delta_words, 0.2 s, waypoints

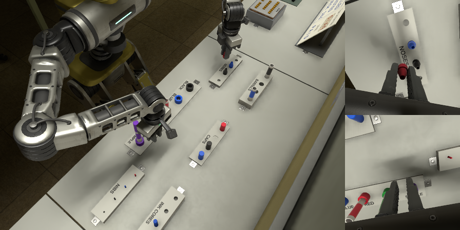R -55 787 426, 0 100 1, -61 1 -80, 16. L 227 812 838, 1 100 0, 40 0 -92, 18. Base. Camera 906, 0 84 54, 100 0 0

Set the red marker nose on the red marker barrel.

R left 49 down 34 near 78 tipaway 0 L left 60 up 13 near 50 ccw 18 close 3 B500500500
